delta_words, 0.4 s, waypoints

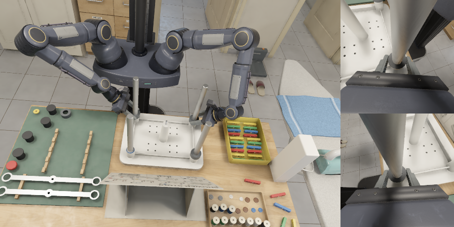R -54 983 741, 70 71 -11, -14 -1 -99, 49. L 250 983 734, -66 71 26, 37 -1 93, 49. Base. Camera 1061, 10 79 61, 99 -13 0

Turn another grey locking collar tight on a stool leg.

R left 1 away 1 cw 30 open 11 L left 2 near 1 cw 29 open 11 B500500500
